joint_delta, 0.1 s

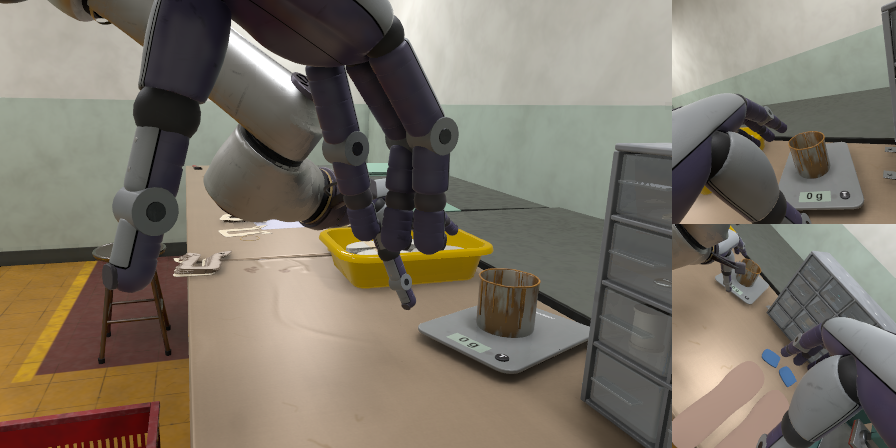R joints -37 23 111 -50 29 49, 498 0 1025, 0 0 -100, 92 39 0, 106, tips 16 -12 136, 28 115 137, 6 116 138, -18 116 134. L joints -1 44 87 53 -40 -34, 718 328 904, 59 2 -81, -61 -64 -46, 106, tips 17 12 135, 28 -115 137, 5 -116 138, -18 -116 134. Camera 470 -228 1083, 23 95 -22, 97 -23 2

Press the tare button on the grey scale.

done
